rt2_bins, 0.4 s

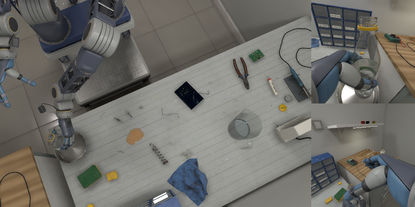R 569 -270 1201, 78 25 -57, 38 -92 11, 81, tips 13 -10 103, 18 89 104, 3 90 105, -11 90 102. L 689 -300 915, 28 -77 -57, -94 -34 0, 52, tips 13 -8 104, 17 -72 105, 3 -74 105, -11 -72 102. Camera 963 17 1960, -23 12 -97, 43 91 1

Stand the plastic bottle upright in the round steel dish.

0 128 128 128 128 128 128 0 128 128 128 128 128 128 128 128 128 128 128 128 129 129 104 136 131 128 136 128 128 128 128 128 128 128 128 128 128 128 128
